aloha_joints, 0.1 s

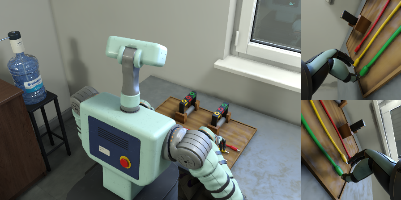R joints 17 34 -35 132 31 -117 75, 411 -203 59, 12 -31 -94, 99 8 10, 34, tips 13 16 105, 18 61 105, 4 63 105. L joints 15 24 -29 130 26 -123 73, 414 212 64, 8 32 -94, -99 -6 -11, 33, tips 13 -16 105, 18 -61 105, 4 -63 105. Torso joints 226. Base. Camera -595 -571 1092, 65 49 -58, 58 -81 -3
[0.254, 0.422, -0.508, 2.276, 0.450, -2.148, 1.283, 0.41, 0.013, -0.016, 0.105, 0.018, -0.061, 0.105, 0.004, -0.063, 0.105, 0.299, 0.591, -0.607, 2.307, 0.536, -2.037, 1.305, 0.42, 0.013, 0.016, 0.105, 0.018, 0.061, 0.105, 0.004, 0.063, 0.105, 0.226, 0.000, 0.000, 0.000]

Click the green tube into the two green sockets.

[0.255, 0.451, -0.534, 2.259, 0.444, -2.118, 1.310, 0.38, 0.013, -0.018, 0.105, 0.018, -0.061, 0.105, 0.004, -0.061, 0.105, 0.295, 0.599, -0.622, 2.294, 0.516, -2.008, 1.307, 0.38, 0.013, 0.018, 0.105, 0.018, 0.061, 0.105, 0.004, 0.061, 0.105, 0.227, 0.000, 0.000, 0.000]
